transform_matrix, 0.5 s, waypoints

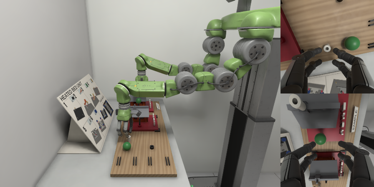R 558 -232 156, 0 0 -100, -100 3 0, 59, tips 18 -38 147, 18 37 147, -18 38 147, -18 -38 147. L 659 147 69, -1 0 -100, 30 95 0, 28, tips 18 22 147, 18 -22 147, -18 -22 147, -18 22 146. Base. Camera 596 978 582, -2 -94 -33, -100 2 -1
right matrix: -0.035 -0.999 0.001 0.558 -0.999 0.035 0.002 -0.232 -0.002 -0.001 -1.000 0.156; gripper: 0.059; thumb: 0.018 -0.038 0.147; index: 0.018 0.037 0.147; middle: -0.018 0.038 0.147; ring: -0.018 -0.038 0.147
left matrix: -0.954 0.299 -0.010 0.659 0.299 0.954 -0.002 0.147 0.009 -0.005 -1.000 0.069; gripper: 0.028; thumb: 0.018 0.022 0.147; index: 0.018 -0.022 0.147; middle: -0.018 -0.022 0.147; ring: -0.018 0.022 0.146
base: 0.000 0.000 0.000

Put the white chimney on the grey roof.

right matrix: -0.035 -0.999 0.000 0.557 -0.999 0.035 0.001 -0.233 -0.001 0.000 -1.000 0.156; gripper: 0.060; index: 0.018 0.038 0.147
left matrix: -0.954 0.300 0.002 0.659 0.300 0.954 0.000 0.146 -0.002 0.001 -1.000 0.047; ring: -0.018 0.023 0.146
